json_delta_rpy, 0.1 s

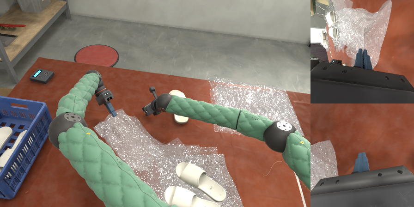R 862 505 41, 40 50 -76, 78 -63 0, 0. L 763 652 78, -47 -60 -64, 40 51 -77, 2. Camera -11 397 1004, 69 4 -72, 13 -99 7

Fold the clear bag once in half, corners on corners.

{"right": {"position": {"x": -10.3, "y": -1.1, "z": 1.4}, "rotation": {"roll": 0.4, "pitch": -0.1, "yaw": 4.0}}, "left": {"position": {"x": -0.5, "y": -0.1, "z": 2.4}, "grip": 0.00}}
